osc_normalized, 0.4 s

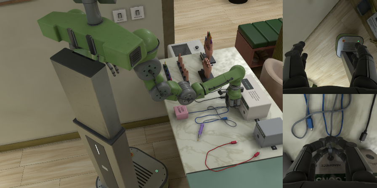R 493 -473 48, 0 -1 -100, 72 69 0, 0, tips 18 -4 145, 18 6 146, -18 12 146, -18 -10 146. L 328 361 103, 0 0 -100, 0 -100 0, 126, tips 18 74 147, 18 -74 147, -18 -74 147, -18 74 147. Base. Camera -593 -778 1227, 52 49 -70, 60 -79 -11

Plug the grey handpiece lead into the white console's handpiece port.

[0.046, -0.042, 0.004, 0.000, 0.000, 0.000, 1.00, 0.000, 0.000, 0.000, 0.000, 0.000, 0.000, 0.000, 0.000, 0.000, 0.000, 0.000, 0.000, -0.001, 0.002, -0.001, 0.000, 0.000, 0.000, -1.00, 0.000, 0.000, 0.000, 0.000, 0.000, 0.000, 0.000, 0.000, 0.000, 0.000, 0.000, 0.000, 0.000, 0.000, 0.000]
